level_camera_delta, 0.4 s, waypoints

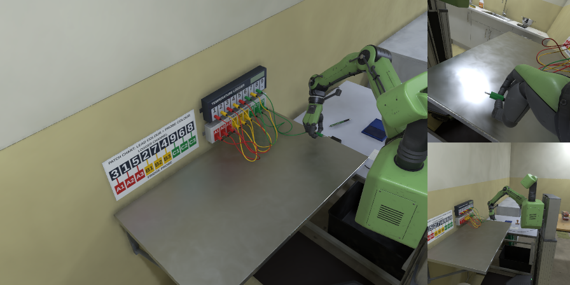R 356 1003 1178, 20 96 -22, -64 -4 -77, 2, tips 18 34 105, 18 57 107, 7 45 63, -10 42 57. Base. Camera 1030, -5 65 76, 100 8 0

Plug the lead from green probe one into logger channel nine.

R505463501487532502498t501511495i502489494m500500500r500501500 B500500500
